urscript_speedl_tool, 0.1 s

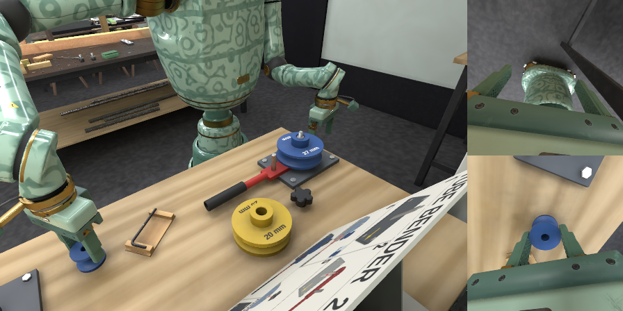R -292 397 294, 0 100 0, -92 0 39, 49. L 271 498 791, 0 100 0, -68 0 -73, 110. Base. Camera 1252, -3 58 82, 100 6 0

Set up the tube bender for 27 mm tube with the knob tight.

speedl(in_tool([0.002, 0.002, -0.057, 0.00, 0.00, 0.00]), a=5) # right
rq_move(165) # right
speedl(in_tool([0.000, 0.000, 0.000, 0.00, 0.00, 0.00]), a=5) # left
rq_move(0) # left
set_base([0.000, 0.000, 0.00])
